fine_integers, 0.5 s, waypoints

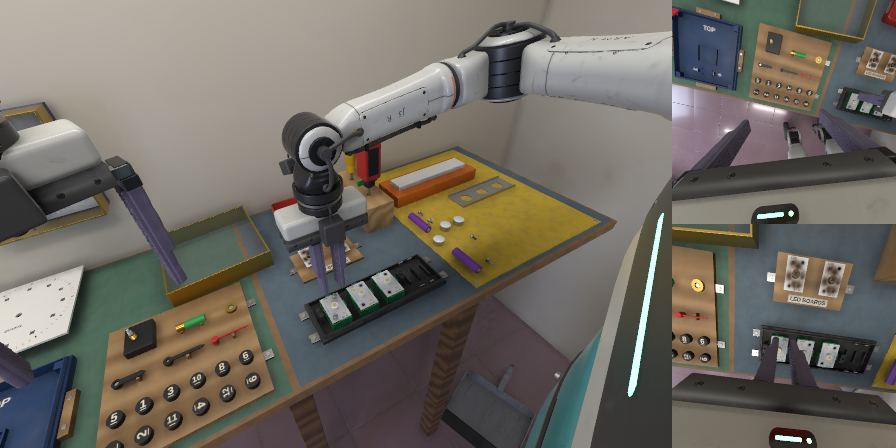R 451 -112 62, 0 0 -100, -38 -93 0, 20. L 478 156 243, 0 0 -100, 0 -100 0, 128. Base. Camera 179 126 474, 56 -55 -62, -74 -66 -9
45065,-11232,6189,-30795,6013,69,1970,47772,15589,24322,31413,27,8,12800,0,0,0

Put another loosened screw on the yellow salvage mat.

45069,-11298,3720,-30789,6004,73,1970,47793,15615,24329,31413,29,6,12800,1,1,0
